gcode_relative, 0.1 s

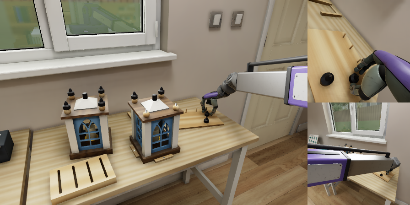R 832 -239 37, 0 1 -100, 95 31 0, 32, tips 15 23 122, 24 69 123, 6 71 123, -8 32 78, -18 32 70. Base. Camera 84 392 550, 82 -35 -44, -39 -92 1

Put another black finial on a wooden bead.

G91 G1 X0.0 Y0.0 Z-2.7 A0.0 B0.0 C0.0 S22.8
M100 (thumb) 0.0 1.5 0.0
M100 (index) 0.0 -2.2 0.0
M100 (middle) 0.0 -1.7 0.0
